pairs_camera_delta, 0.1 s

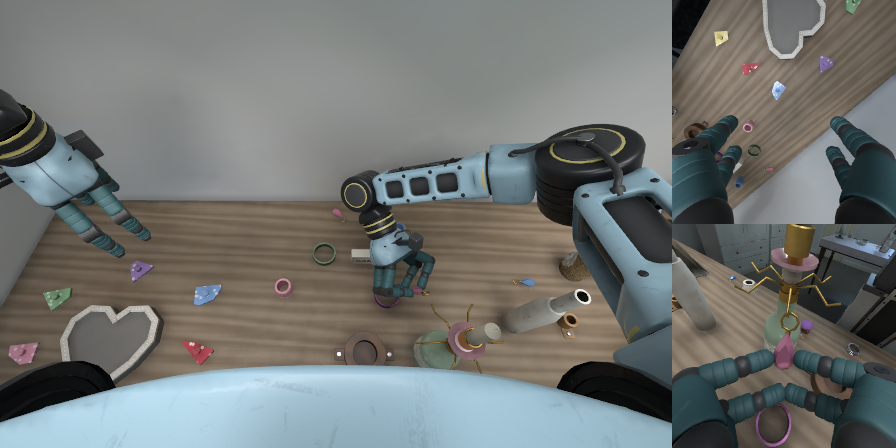R 146 137 548, 43 90 10, -81 43 -41, 15, tips 18 -16 109, 19 15 107, -19 7 108, -19 -6 108. L -320 -13 412, 0 50 87, -67 -64 37, 96, tips 18 56 131, 19 -56 131, -19 -56 131, -19 56 131. Base. Head 0 60. Camera 682, 0 -50 -87

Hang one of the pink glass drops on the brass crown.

R: position x=+2 y=+3 z=+0 rotation rx=+0.3 ry=-0.3 rz=+0.3 grip=-14 thumb thumb_x=+0 thumb_y=+2 thumb_z=-2 index index_x=+0 index_y=-3 index_z=+0 middle middle_x=+0 middle_y=-3 middle_z=-2 ring ring_x=+0 ring_y=+2 ring_z=-2 | L: position x=+2 y=+0 z=-1 rotation rx=+0.0 ry=+0.0 rz=+0.0 index index_x=+0 index_y=-1 index_z=+0 middle middle_x=+0 middle_y=+0 middle_z=+0 ring ring_x=+0 ring_y=+1 ring_z=+0 | base forward=+0 left=+0 turn_left=+0.0 | head pan=+0.0 tilt=-0.1
